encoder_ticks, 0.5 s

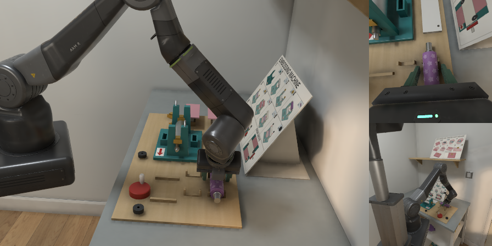R joints 32 61 73 39 57 57, 545 -225 30, 22 49 -85, 91 -41 0, 54. Torso joints 504. Base. Camera 153 -971 600, 33 84 -44, 94 -35 3
2413,2742,2884,2491,2698,2697,54,504,0,0,2048

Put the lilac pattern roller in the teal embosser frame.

2412,2731,2889,2490,2701,2702,0,504,0,0,2048
